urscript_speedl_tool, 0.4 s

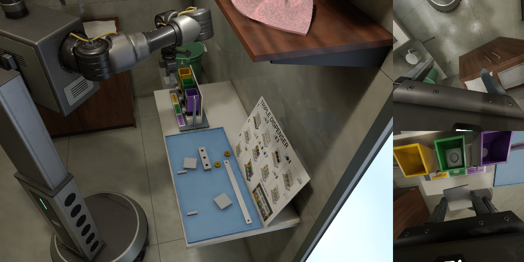R -113 891 1201, 0 100 0, 32 0 -95, 55. L -592 681 1483, 0 100 0, -88 0 47, 110. Camera 1941, 1 72 69, 100 -1 0

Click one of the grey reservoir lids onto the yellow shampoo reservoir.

speedl(in_tool([0.145, -0.146, -0.029, 0.01, 0.02, 0.18]), a=5) # right
rq_move(153) # right
speedl(in_tool([0.000, 0.000, 0.000, 0.00, 0.00, 0.00]), a=5) # left
rq_move(0) # left
